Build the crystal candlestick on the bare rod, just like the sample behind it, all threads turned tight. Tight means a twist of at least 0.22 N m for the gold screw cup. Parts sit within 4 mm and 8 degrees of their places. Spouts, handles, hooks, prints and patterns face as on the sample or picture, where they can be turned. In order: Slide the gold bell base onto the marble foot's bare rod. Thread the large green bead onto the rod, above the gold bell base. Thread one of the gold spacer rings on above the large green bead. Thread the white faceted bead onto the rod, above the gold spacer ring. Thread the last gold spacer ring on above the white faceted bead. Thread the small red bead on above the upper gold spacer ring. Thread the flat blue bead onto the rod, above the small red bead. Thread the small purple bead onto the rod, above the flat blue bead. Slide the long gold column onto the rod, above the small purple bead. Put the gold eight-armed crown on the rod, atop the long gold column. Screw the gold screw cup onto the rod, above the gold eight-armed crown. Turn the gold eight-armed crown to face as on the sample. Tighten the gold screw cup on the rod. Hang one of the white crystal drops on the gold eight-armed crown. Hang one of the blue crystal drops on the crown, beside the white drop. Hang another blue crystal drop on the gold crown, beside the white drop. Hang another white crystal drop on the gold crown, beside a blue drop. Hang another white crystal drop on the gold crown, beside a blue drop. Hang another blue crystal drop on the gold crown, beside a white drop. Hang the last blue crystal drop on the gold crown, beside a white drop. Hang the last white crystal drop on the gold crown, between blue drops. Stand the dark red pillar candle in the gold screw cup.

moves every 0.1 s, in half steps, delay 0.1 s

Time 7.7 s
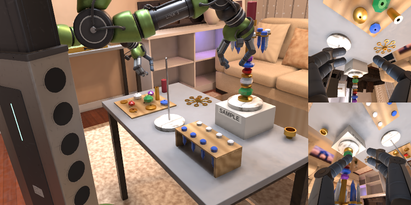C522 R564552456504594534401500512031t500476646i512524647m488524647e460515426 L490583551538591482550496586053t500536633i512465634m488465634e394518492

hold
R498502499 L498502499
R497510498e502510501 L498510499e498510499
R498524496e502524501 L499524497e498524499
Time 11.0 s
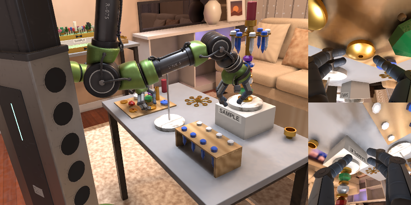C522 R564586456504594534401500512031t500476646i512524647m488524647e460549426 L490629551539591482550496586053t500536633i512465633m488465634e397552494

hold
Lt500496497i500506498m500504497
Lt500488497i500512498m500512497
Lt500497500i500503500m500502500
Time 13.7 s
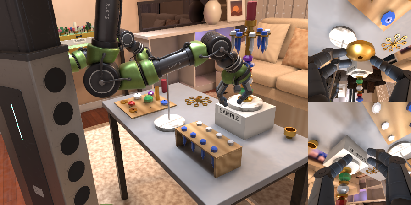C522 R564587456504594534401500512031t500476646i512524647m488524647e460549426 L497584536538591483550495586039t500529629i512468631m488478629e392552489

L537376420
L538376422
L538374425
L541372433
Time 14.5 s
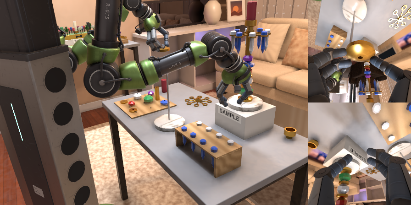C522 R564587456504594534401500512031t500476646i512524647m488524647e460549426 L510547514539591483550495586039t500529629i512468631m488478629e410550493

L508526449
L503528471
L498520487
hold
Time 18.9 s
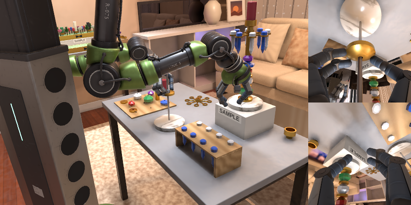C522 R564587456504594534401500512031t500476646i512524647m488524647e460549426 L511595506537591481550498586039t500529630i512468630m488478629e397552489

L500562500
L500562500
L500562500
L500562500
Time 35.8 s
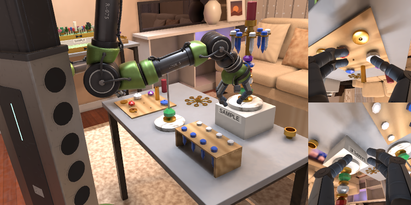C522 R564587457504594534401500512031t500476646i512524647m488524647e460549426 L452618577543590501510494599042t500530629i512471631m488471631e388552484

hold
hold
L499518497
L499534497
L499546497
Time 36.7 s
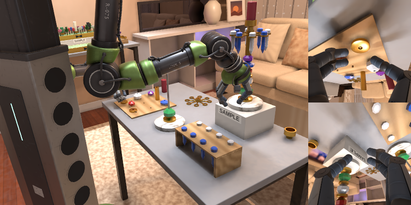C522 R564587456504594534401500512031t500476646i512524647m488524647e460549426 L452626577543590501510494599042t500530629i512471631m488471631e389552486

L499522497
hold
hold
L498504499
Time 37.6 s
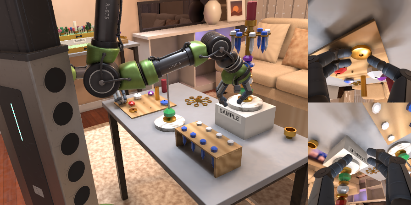C522 R564587456504594534401500512031t500476646i512524647m488524647e460549426 L452629577542591501510494599028t500523630i512477631m488479631e389552487

Lt500495495i500504497m500500498
Lt500493496i500505498m500503498
Lt500493496i500506498m500504498
Lt500493497i500507498m500503499
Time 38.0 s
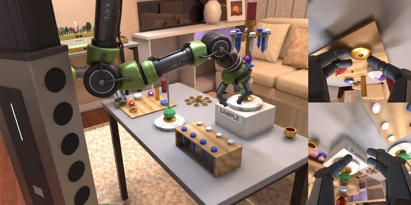C522 R564587457504594534401500512031t500476646i512524647m488524647e460549426 L452630577542591501510494599028t500523629i512476630m488480629e389552487

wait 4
L501504498
hold
hold
hold
L501480498
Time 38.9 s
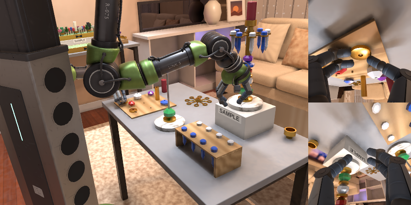C522 R564586456504594534401500512031t500476646i512524647m488524647e460549426 L452630577542591501510494599026t500523629i512476630m488483628e389552487

L502452497
L508416491
L516392479
L534384462t500494498i500509497
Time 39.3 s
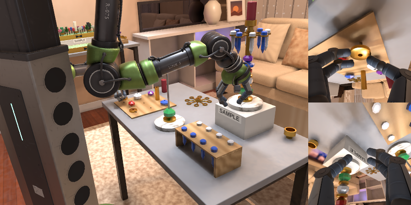C522 R564587457504594534401500512031t500476646i512524647m488524647e460549426 L453622576542591501510494599026t500522629i512475631m488483628e388552485

L549386443
L564396428
L572402419
L577408415
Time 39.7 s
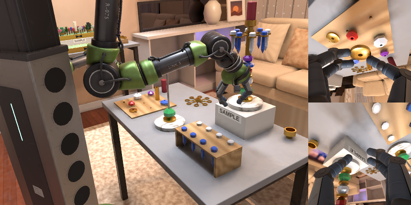C522 R564587456504594534401500512031t500476646i512524647m488524647e460549426 L461604568542591502510493599026t500522629i512476631m488483628e385552480

L577410413
L578412411
L578410411
L578410411
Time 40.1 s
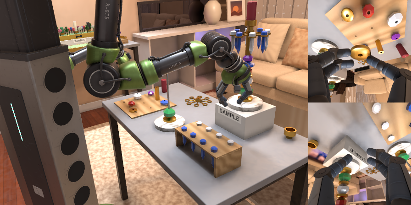C522 R564587456504594534401500512031t500476646i512524647m488524647e460549426 L473590554542591502510493599026t500522629i512476631m488483628e382552481

L578410411
L578410411
L577410410
L577410410
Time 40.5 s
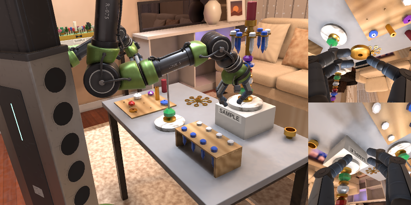C522 R564587456504594534401500512031t500476646i512524647m488524647e460549426 L485575541542591502510493599026t500522629i512476631m488483628e385552485

L575412409
L575410409
L573412408
L573410406
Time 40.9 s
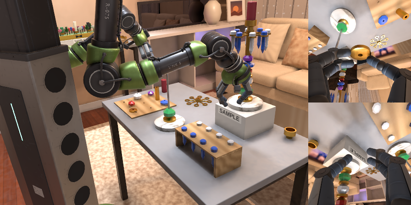C522 R564587456504594534401500512031t500476646i512524647m488524647e460549426 L497561527542591502510493599026t500522629i512476631m488483628e395552490

L570414406
L563432410
L554456418
L537492440
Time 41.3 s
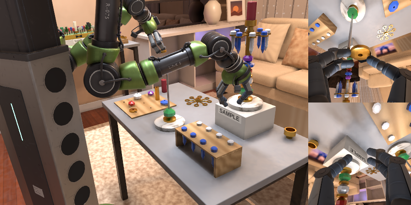C522 R564587456504594534401500512031t500476646i512524647m488524647e460549426 L509549513543590502510493599026t500522629i512476631m488483628e411550490

L518518464
L504526484
hold
hold
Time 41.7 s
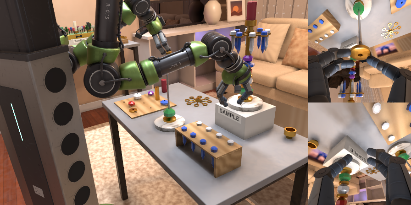C522 R564587456504594534401500512031t500476646i512524647m488524647e460549426 L512550507542591502510493599026t500522629i512476631m488483628e415549488

hold
Lt500494498i500510496
hold
hold
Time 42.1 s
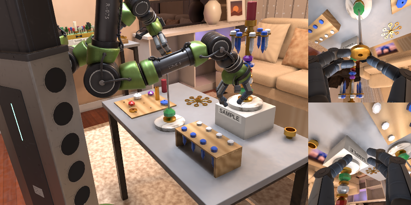C522 R564587456504594534401500512031t500476646i512524647m488524647e460549426 L512551507543591501510494599026t500522629i512476631m488483628e414549488

L497502501
hold
L496502502
hold
hold
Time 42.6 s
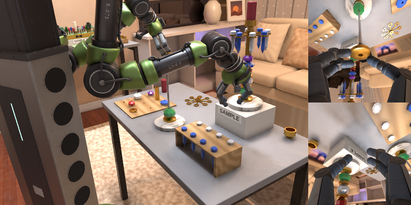C522 R564587456504594534401500512031t500476646i512524647m488524647e460549426 L512551507542591501510494599026t500523630i512476631m488483628e414549488

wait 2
L496502500
L496506500499500502500
L496508500
L496510500
L496510500499500502500
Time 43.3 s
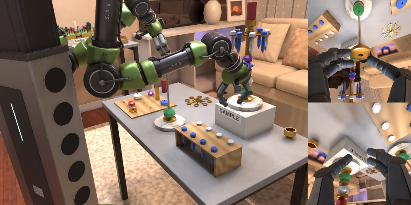C522 R564587456504594534401500512031t500476646i512524647m488524647e460549426 L512551507542591501510494599026t500523630i512476631m488483628e414549488

L496512500
L497514501
L498514499
L498514499
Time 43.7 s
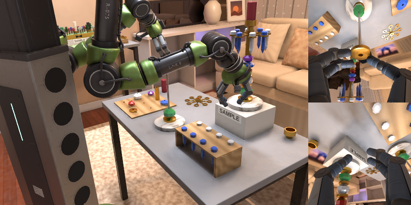C522 R564587456504594534401500512031t500476646i512524647m488524647e460549426 L512553507541591501510495599026t500523630i512476631m488483628e413550488

L497512498
L497510498
hold
hold
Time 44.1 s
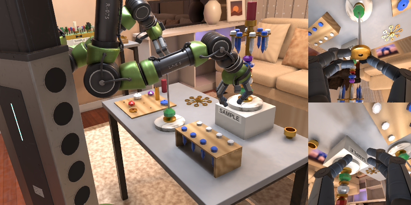C522 R564587456504594534401500512031t500476646i512524647m488524647e460549426 L512555507541591501510495599026t500523630i512476631m488483628e412550488

hold
hold
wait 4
L498524499
L498546499
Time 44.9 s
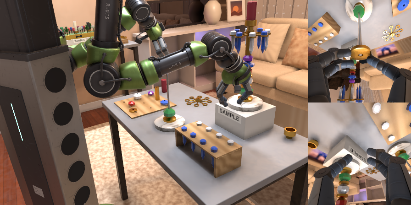C522 R564587456504594534401500512031t500476646i512524647m488524647e460549426 L512555507541591501510495599026t500523630i512476631m488483628e412550488

L497568498
L497578498
L497582498
L497586498
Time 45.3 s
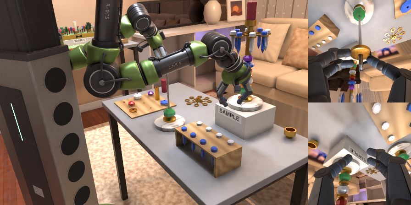C522 R564587456504594534401500512031t500476646i512524647m488524647e460549426 L512565507541591501510495599026t500523630i512476631m488483628e408551488

L498586499
L497586501
L497586501
L497584501
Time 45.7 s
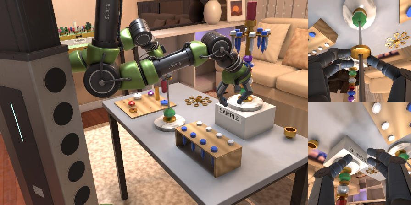C522 R564587456504594534401500512031t500476646i512524647m488524647e460549426 L512578507541591501510495599026t500523630i512476631m488483628e404551488

L498584499
L497584498
L498584499
L498584499
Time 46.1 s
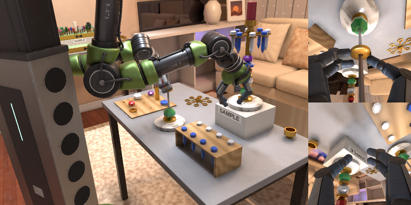C522 R564587456504594534401500512031t500476646i512524647m488524647e460549426 L512592507541591501510495599026t500523630i512476631m488483628e401552488

L498584499
L497580498
L497570498
L498558499
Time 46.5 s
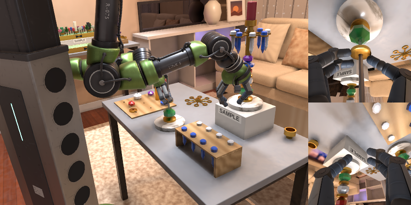C522 R564587456504594534401500512031t500476646i512524647m488524647e460549426 L512604507541591501510495599026t500523630i512476631m488483628e401552488

L498544499
L497532501t500495498i500507497m500501500
Lt500498499i500503499m500501500
L498510499t500501500i500499500m500499500
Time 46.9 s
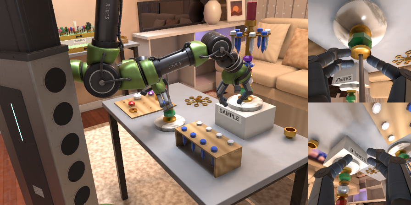C522 R564587456504594534401500512031t500476646i512524647m488524647e460549426 L512611507541591501510495599026t500523630i512476631m488483628e401552488

Lt500502500i500498500m500497500
L498504499t500504500i500496500m500495500
Lt500505500i500495500m500495500
Lt500507500m500492501
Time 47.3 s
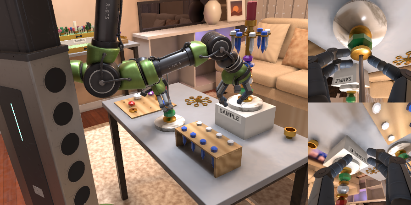C522 R564587456504594534401500512031t500476646i512524647m488524647e460549426 L512612507541591501510495599031t500525630i512473631m488480628e401552488

Li500498500m500493502
Lt500502500m500494502
hold
hold
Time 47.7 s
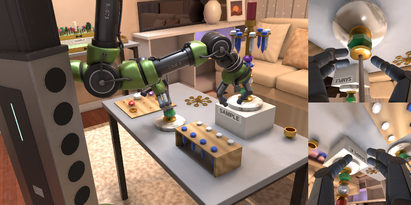C522 R564587456504594534401500512031t500476646i512524647m488524647e460549426 L512612507541591501510495599042t500530630i512471631m488472630e401552488

hold
L468492503
L438480508
L399470516498498499500
L378466524498496499500t500504501i500496501m500495502
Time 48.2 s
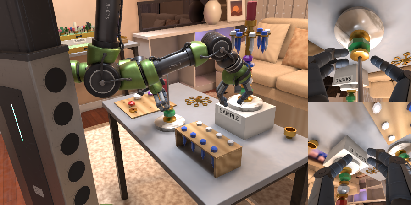C522 R564587456504594534401500512031t500476646i512524647m488524647e460549426 L507610508541591501510495599042t500530630i512471631m488472630e398552488

L368470545498494499500t500506503i500495503m500494504
L374480566498492499500t500505503
L401500593498490499500
L432518615498490499500
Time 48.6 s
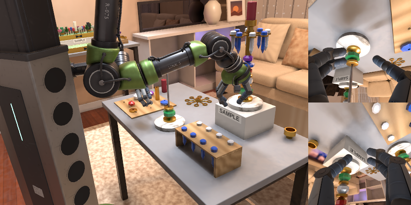C522 R564586456504594534401500512031t500476646i512524647m488524647e460549426 L487606515542591501507496600052t500535632i512466633m488466634e379552487

L464534631497490501500
L484544641497490501500
L493542646498488499500
L489538648498488499500
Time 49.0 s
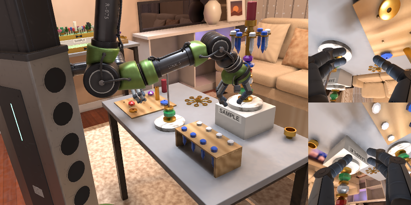C522 R564586456504594534401500512031t500476646i512524647m488524647e460549426 L481610535542591501502498600053t500536633i512466634m488466634e378552483

L481526650498488499500
L471518652498488499500
L463508649498490499500
L458504646498490499500
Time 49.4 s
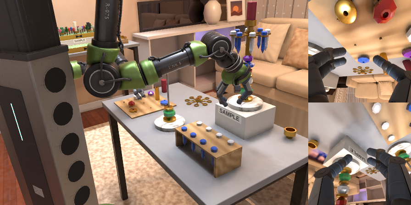C522 R564587456504594534401500512031t500476646i512524647m488524647e460549426 L479615559542591502496500600053t500536633i512466634m488466634e388552487

L457502639498490499500
L460506627
L466514600500494500500
L474520573
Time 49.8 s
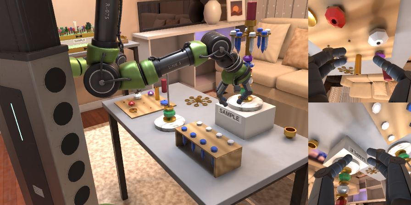C522 R564587457504594534401500512031t500476646i512524647m488524647e460549426 L472615580543590502491502600053t500536633i512466634m488466634e395552495

L483518541
hold
hold
hold
